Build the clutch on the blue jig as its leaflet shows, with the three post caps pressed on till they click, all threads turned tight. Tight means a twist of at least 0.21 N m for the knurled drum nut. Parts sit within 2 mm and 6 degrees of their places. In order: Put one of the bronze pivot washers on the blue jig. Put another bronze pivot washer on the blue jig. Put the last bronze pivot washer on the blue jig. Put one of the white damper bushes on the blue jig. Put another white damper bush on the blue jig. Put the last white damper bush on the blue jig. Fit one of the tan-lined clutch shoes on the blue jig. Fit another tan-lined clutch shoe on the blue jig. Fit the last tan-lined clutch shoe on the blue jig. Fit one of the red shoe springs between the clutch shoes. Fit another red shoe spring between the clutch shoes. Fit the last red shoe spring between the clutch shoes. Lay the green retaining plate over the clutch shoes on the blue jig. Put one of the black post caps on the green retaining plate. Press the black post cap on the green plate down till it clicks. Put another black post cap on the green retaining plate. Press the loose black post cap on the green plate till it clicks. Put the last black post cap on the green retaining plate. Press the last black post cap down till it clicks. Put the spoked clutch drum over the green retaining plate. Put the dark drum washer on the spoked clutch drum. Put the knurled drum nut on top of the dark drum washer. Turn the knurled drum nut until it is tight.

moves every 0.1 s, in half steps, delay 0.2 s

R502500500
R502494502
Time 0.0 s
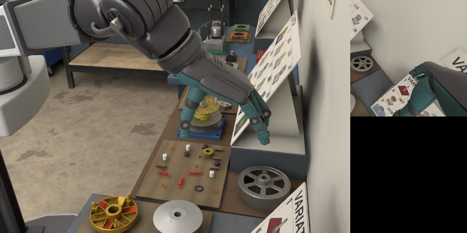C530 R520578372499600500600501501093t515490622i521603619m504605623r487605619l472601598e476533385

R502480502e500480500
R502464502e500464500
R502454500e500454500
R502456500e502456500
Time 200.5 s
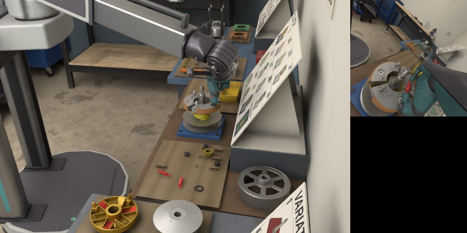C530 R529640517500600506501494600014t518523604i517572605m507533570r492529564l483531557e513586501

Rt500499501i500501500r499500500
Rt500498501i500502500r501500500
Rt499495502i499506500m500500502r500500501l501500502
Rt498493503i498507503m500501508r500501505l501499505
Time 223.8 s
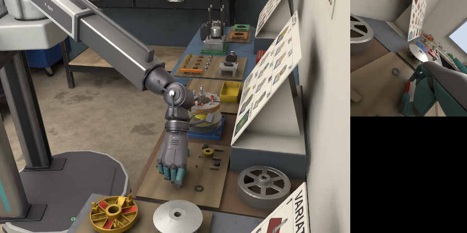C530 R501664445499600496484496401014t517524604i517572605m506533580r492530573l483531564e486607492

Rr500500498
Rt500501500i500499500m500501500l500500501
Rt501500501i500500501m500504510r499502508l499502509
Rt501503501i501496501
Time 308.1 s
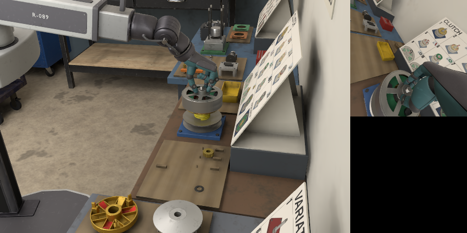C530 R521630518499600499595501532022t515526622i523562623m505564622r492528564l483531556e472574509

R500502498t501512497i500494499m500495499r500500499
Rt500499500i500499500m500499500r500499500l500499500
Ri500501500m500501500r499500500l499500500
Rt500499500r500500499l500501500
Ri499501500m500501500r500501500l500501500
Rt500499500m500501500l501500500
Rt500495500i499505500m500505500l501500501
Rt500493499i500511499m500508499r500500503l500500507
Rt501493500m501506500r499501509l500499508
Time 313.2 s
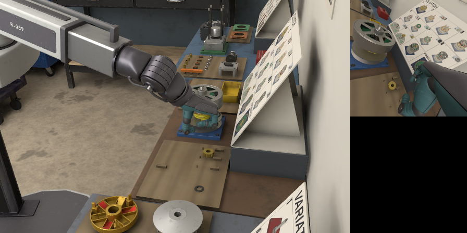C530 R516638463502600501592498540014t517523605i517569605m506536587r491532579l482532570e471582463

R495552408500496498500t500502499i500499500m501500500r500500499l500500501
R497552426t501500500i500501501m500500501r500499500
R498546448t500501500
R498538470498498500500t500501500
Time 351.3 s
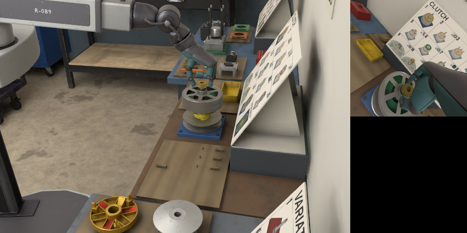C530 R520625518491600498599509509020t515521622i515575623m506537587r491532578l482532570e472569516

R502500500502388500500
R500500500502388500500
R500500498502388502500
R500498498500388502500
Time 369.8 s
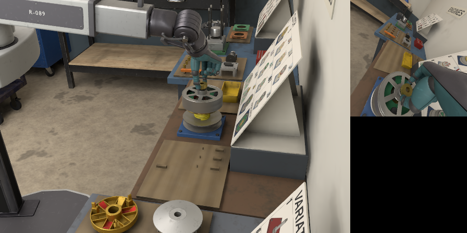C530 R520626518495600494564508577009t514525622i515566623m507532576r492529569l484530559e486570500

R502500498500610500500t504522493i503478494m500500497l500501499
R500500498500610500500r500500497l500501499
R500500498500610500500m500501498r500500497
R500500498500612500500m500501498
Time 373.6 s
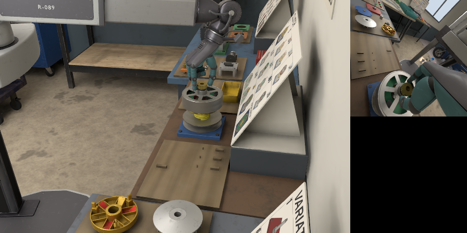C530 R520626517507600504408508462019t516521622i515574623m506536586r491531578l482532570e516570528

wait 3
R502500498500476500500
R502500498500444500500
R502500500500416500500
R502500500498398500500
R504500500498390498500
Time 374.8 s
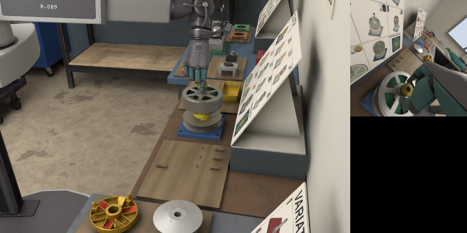C530 R521626517499600508493508401019t516521622i515574623m506536587r491531578l482532570e498570538

R500498502500388498500
R500498502500390498500
R500500502500390498500
R500500500500388498500
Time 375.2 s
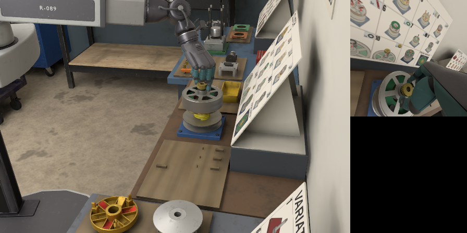C530 R521626517492600505570509429019t516521622i515574623m506536587r491531578l482532570e480570532

R500498498502388498500
R502498498502390498500
R502500498502390498500
R500500498502390498500
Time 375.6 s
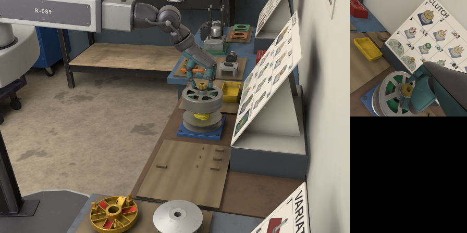C530 R520626518491600498599509505019t516521622i515574623m506536587r491531578l482532570e473569517

R500500500502388500500
R500500500502388502500
R500500498502388502500
R500500498500388502500
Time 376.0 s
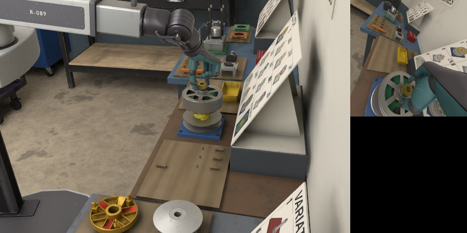C530 R520626518496600492562509578019t516521622i515574623m506536587r491531578l482532570e481570503

R500500498500390502500
R502498498502422502500
R502498500502466502500
hold
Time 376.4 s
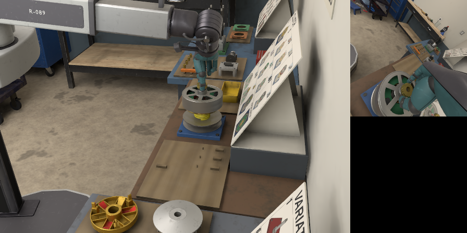C530 R520626517502600491494509599019t516521622i515574623m506536587r491531578l482532570e500570498

hold
Ri500496500
Rt499504500i500490499
Rt499505500i500490499
hold
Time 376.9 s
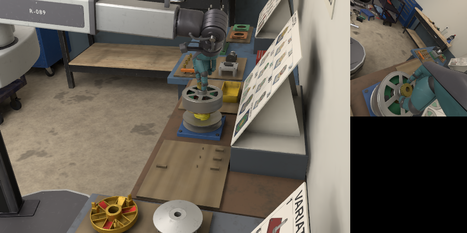C530 R520626518503600493479508597018t516521622i515573623m506536587r491531578l482532570e503570499

Rt500501500i500501500
Rt501506498i501495499m500499499r500500499
Rt501514496i502486497m500498496r500499496l501499497
Rt502521493i503478495l502499496
R502500498500502500500m500498496r500499496
R502500498500524500500m500498496r500499496l502500496
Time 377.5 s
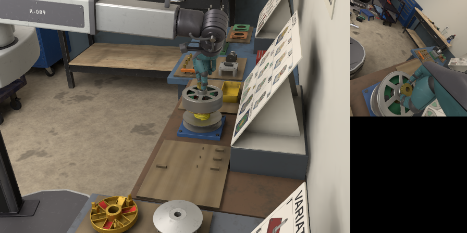C530 R520626518503600493479508597010t515526622i515567623m506535585r492531577l482532569e504570499

R502500500500556500500i504479494m501498496r500499496l501499496
R502500500500580500500i503479494m501499496r500499496
R502500500500592500500t503520493m500499496r500499496l501499496
R502500498500596500500m500499496r500499496l501500496
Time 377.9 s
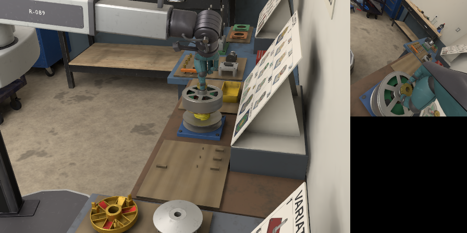C530 R520626518500600492507508599008t514526622i516565623m507533580r492530573l483531563e499570498

R504500498502598498500m500499496r500499496
R502500498502598498500m500499496r500499496l500500498
R502500498500598498500i503480495m500499496r500500496l500500498
R502498498500598500500
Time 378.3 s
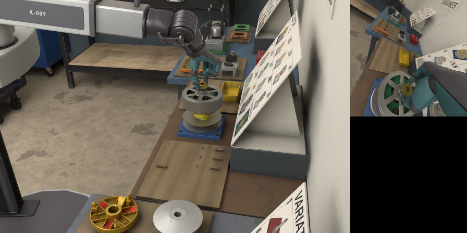C530 R520626518495600494572508569008t514526621i515566623m507532575r492528568l484530559e483570501

R502498500500596500500m500500497r500500497l500501499
R502500500500596500500
R502500500500598500500t505519494m500501498r500500497
R502500500498598500500
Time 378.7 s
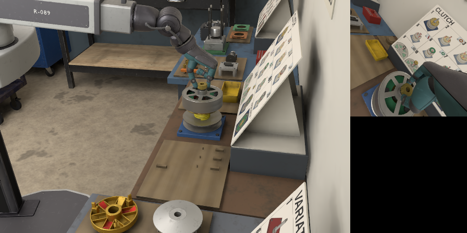C530 R521626517492600500600508502007t513527621i515566623m507532572r492528566l483531557e473570513

R502500498498596500500
R502500500498570500500
R500498500498530500500
hold
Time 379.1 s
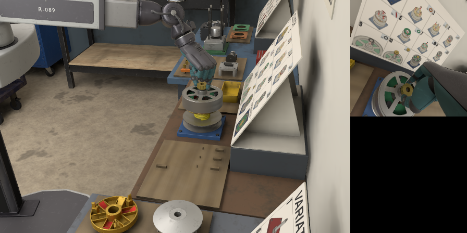C530 R521626517493600505581508442007t513527621i515566623m507532570r492528564l483531556e475570527

Rt507519494
Rt508520493i504478494
R500500500t509531487i506467488r500501499
R500500498t509534485i506464486
Rt509536483i507462484
Ri507462484
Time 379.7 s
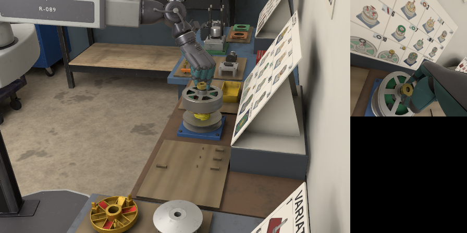C530 R521626517494600504573507432007t513527621i516566623m507532570r492528564l483531556e476570529

hold
hold
R500500500500512502500
R500500498500528502500
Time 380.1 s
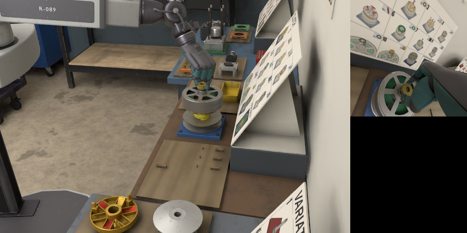C530 R521626517494600504573507432006t514527622i515565623m507532570r492529564l483531557e476570529

R500500498500534500500
R500500500500536500500
R500500500500536502500
R500500500502534502500
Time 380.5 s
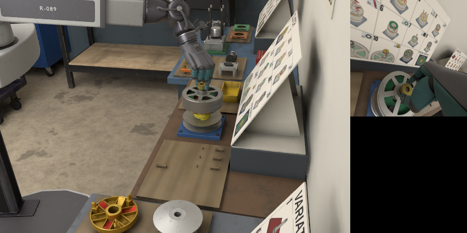C530 R521626517495600505558507419006t515527622i515566623m507532570r492529564l483531557e479570531

R500500498502534500500
R500500498500536500500
R500500500500536502500
R500500500500536502500
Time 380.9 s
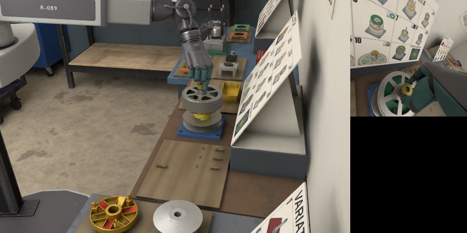C530 R520626517497600507535507407006t515527622i515565623m507532570r492529564l483531557e483570535

R500500498500536502500
R500500498502534502500
R500500498502534502500
R498500498500536502500t512536483
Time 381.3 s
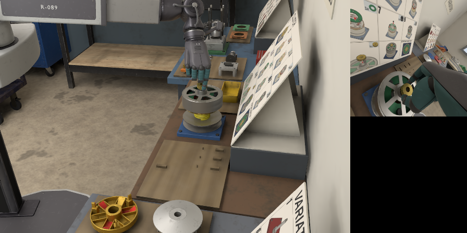C530 R521626517498600507512507401006t512527621i516565623m507532570r492529564l483531557e490570537

R498500498500536500500
R500500500502536500500t514536483i507463485
R500500500502530502500
R500500500500520502500t516537482
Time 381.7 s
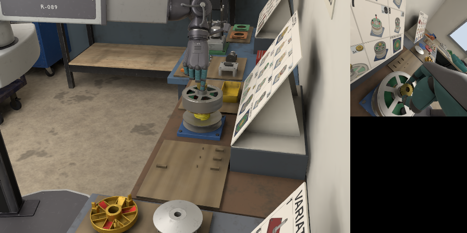C530 R520626516501600507486507401006t510527621i516565623m507532570r492529564l483531557e496570538

R500500500500514500500
R500500500500498500500
hold
Rt518537481i507464485
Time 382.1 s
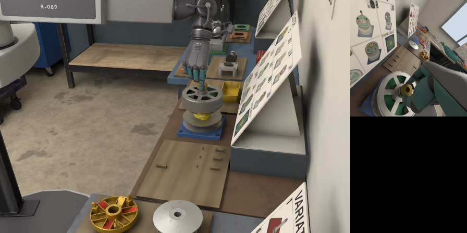C530 R520626516502600507470507405006t509527621i516565623m507532570r492529564l483531557e500570538

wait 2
Rt514529488i504472491
Rt505511497i501490498
Rt499500500i499500500r499500500
Rt499499500i497501500r499500500
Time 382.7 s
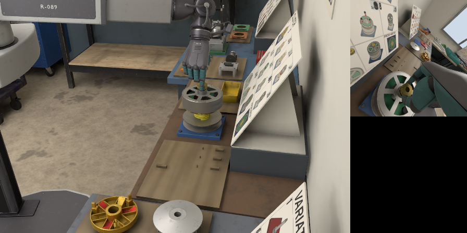C530 R520626516501600507474507404006t511527622i517565623m507532570r492529564l483531557e499570538

Rr501500500
Rt501499500i499500500r501500500
Rt502497499i500502500
Rt503494499i499506500m500500504r499500503l500499504
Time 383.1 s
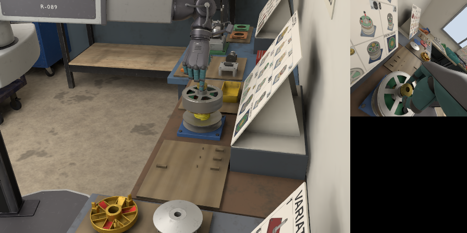C530 R520626516501600507474507404009t509525622i516567623m507532570r492529565l483531557e499570538

Rt504493500i500510500m500501507r499501507l500500504
R502500498t503494501i499510500m499502512r499501506l499500509
Rt503497501i500505500l500500505
Rm500502506r499501507l499501505
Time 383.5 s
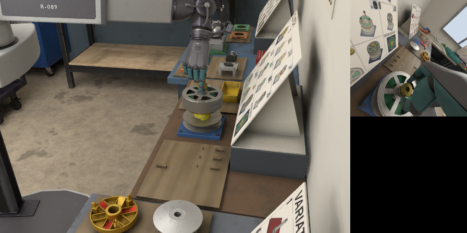C530 R520626517501600507473507404019t513519621i515575623m507533575r492529569l483531560e499570538

Ri500499500m500501503r499500505l500502504
Rt501501500m500501503r500501504l500502504
Rm500501503r500501502l500501505
Rm500501503l500500502
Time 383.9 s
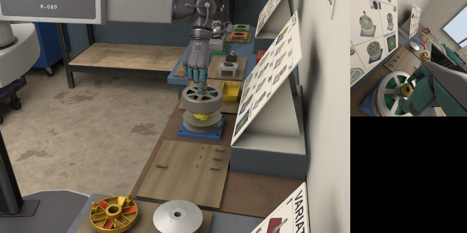C530 R520626516501600507473507404024t515517622i515577623m507535583r491530576l482532566e499570538

Rm500501502
Rl500500501
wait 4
R500496498
R500480498
R498462498
R487446492500494500500
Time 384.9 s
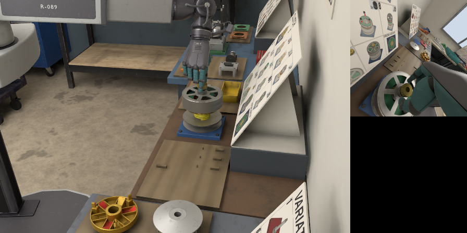C530 R520626516501600507473507404023t515518622i515577623m506536587r491531578l482532570e499570538

R467436480498488500500
R439436465494480501500
R418444454492472501500
R413458452494472501500
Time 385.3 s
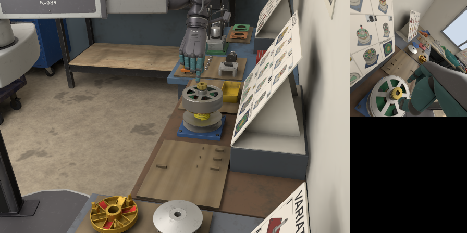C530 R518616515501600507476507403023t515518622i515577623m506536587r491531578l482532570e494561536

R424470457494478501500
R443480467494484501500
R463486476496490500500
R478494485
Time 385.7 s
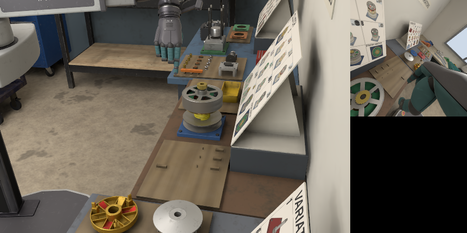C530 R501605506500600503495503400023t515518622i515577623m506536587r491531578l482532570e471553530

R489498491
hold
hold
R502500500500498500500
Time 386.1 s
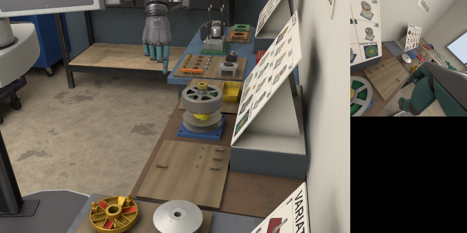C530 R492602501500600501502501400023t515518622i515577623m506536587r491531578l482532570e463552527

hold
hold
hold
hold
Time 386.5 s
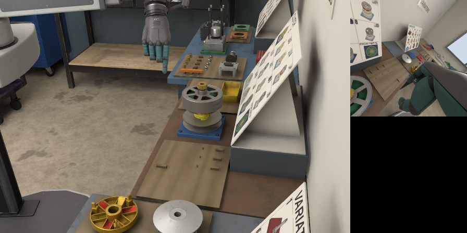C530 R492602501500600500502500400023t515518622i515577623m506536587r491531578l482532570e463552527

hold
hold
hold
hold
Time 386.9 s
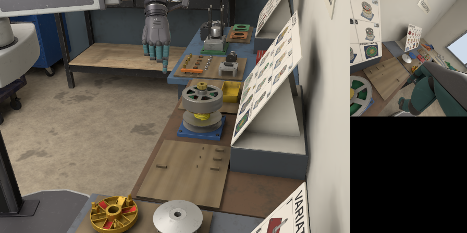C530 R492602501500600500502500400023t515518622i515577623m506536587r491531578l482532570e463552527

hold
hold
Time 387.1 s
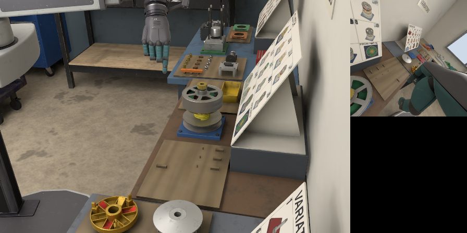C530 R492602501500600500502500400023t515518622i515577623m506536587r491531578l482532570e463552527

hold
hold
hold
hold
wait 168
done
